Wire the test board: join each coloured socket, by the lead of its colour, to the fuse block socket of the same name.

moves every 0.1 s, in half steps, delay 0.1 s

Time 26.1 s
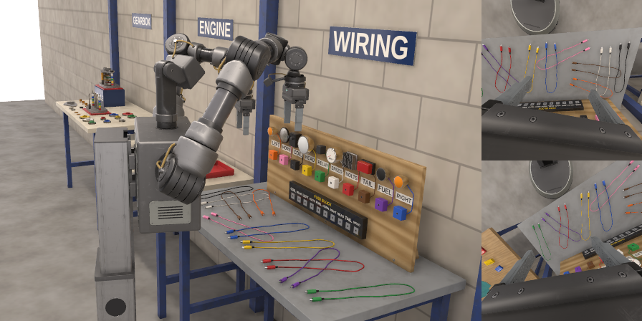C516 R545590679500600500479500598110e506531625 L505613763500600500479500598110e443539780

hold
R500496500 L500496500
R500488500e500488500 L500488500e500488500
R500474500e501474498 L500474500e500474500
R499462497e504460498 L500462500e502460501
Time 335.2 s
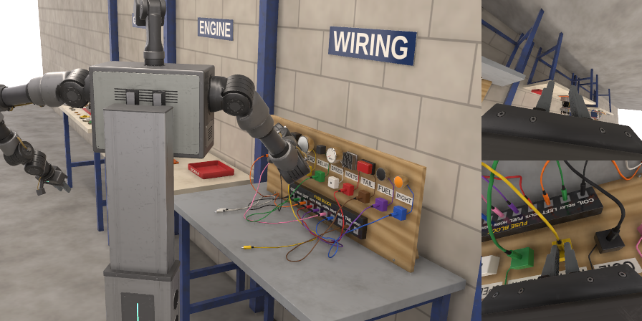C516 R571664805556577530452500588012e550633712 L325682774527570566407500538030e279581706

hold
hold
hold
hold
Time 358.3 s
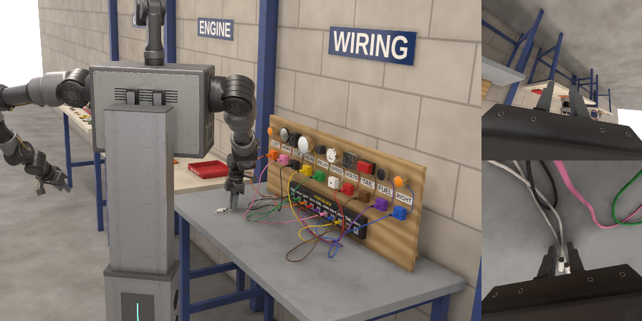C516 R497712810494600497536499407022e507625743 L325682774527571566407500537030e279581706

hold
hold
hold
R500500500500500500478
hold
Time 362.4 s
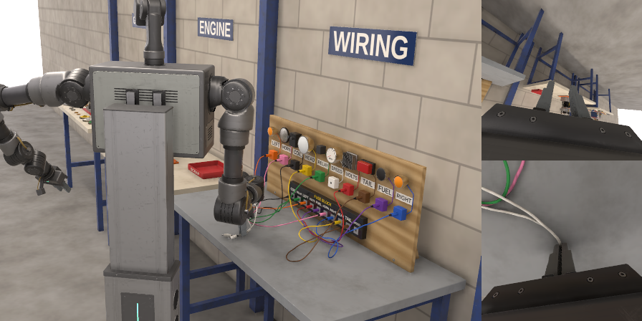C516 R508713742509599505555499417003e497659671 L325682774527570566407500537030e279581706

hold
R500500500500500500527
hold
hold
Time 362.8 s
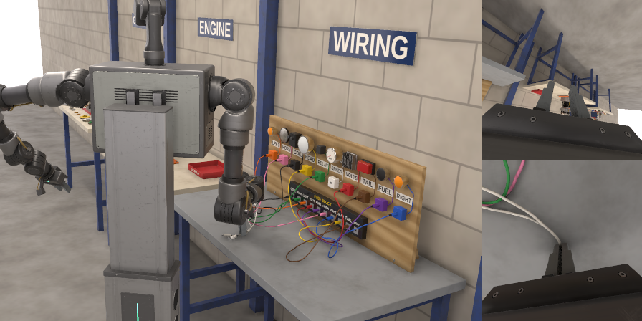C516 R508713742509599505555499417006e497659671 L325682774527570566407500537030e279581706

hold
hold
hold
hold
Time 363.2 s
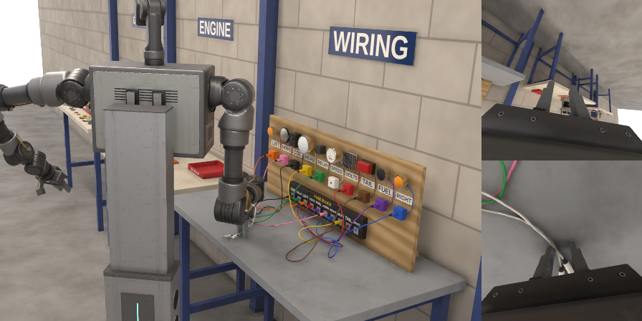C516 R508713742509599505555499417030e497659671 L325682774527570566407500537030e279581706

hold
R500496500
R500488500
R500476500
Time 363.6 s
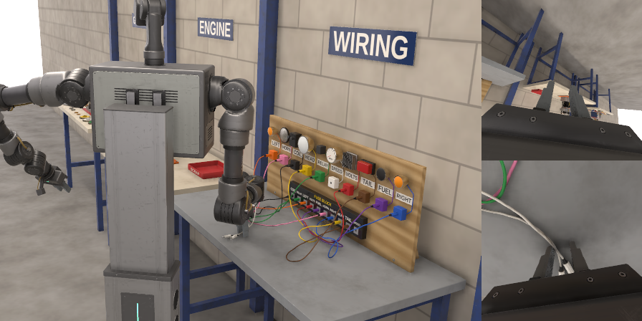C516 R508712742509599505555499417030e497659671 L325682774527570566407500537030e279581706

R498462499501502498500
R498456499505506499500e451494496
R498456499510510499500e471496483
R498466499515516498500e503500467
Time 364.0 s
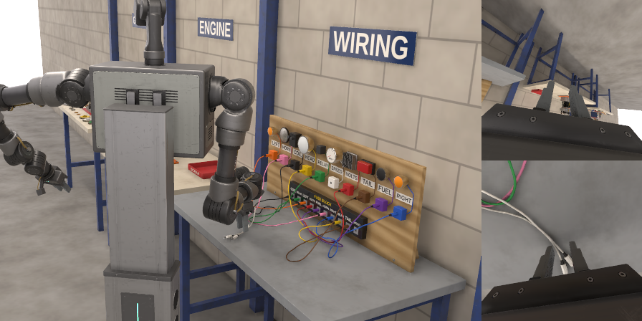C516 R507706742510599506554500416030e487658672 L325682774527570566407500537030e279581706

R496478502522522494500e550504455
R495490504526526495500
R493496503531528495500
R492498502531528500500
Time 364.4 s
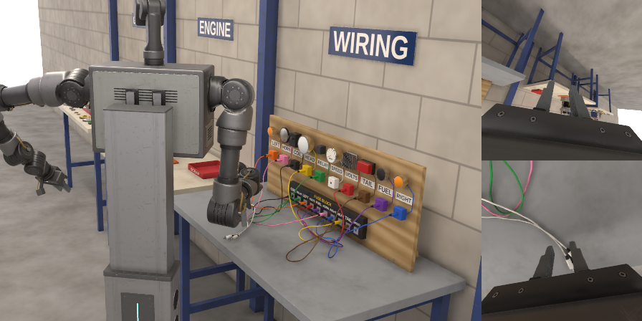C516 R507701743515597518542510410030e495658664 L325682774527570566407500538030e279581706

R488498500530528504500
R488500500525526513500
R487500499520522521500
R488502497513516529500
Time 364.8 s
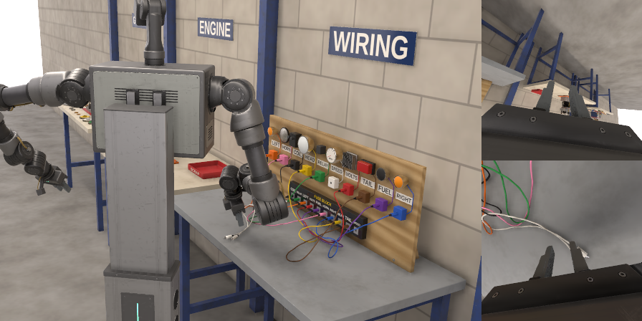C516 R504700743518592534525529408030e533653667 L325682774527570566407500537030e279581706

R491502495507510535500
R494502494501506540500e597436509
R491498495499500544500e566450491
R490496497497496545500
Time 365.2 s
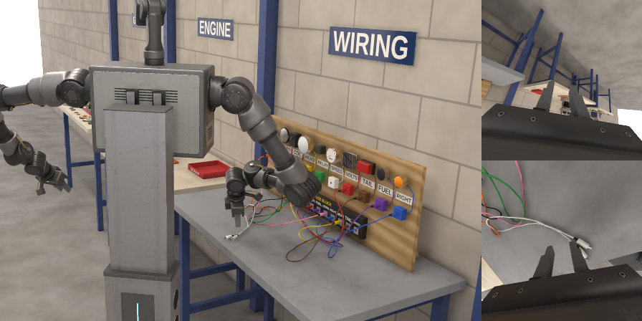C516 R502700742502592539509539408030e557639675 L325682774527571566407500538030e279581706

R490496497492492544500
R492498498488488539500
R492498498485486537500
R490498497483484536500
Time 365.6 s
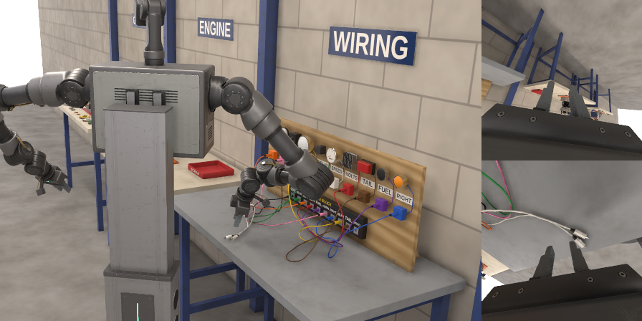C516 R500700741474590534503536407030e566632673 L325682774527570566407500538030e279581706

R489496496479482534500
R490496494477478531500
R490496494476476525500
R488498493475474522500
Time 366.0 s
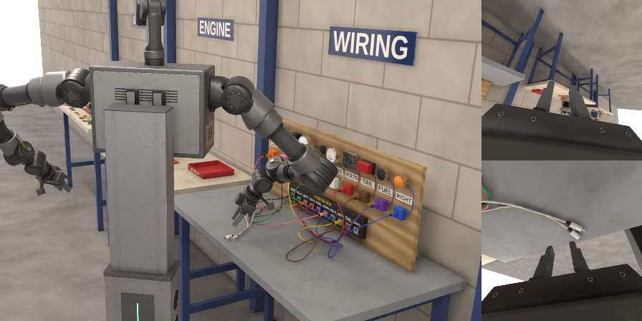C516 R498699740451585518507525403030e568629679 L325682774527570566407500537030e279581706

R489498491474472517500
R489498491474470512500
R489498491477472507500e480492581
R490498494481476505500e485486572
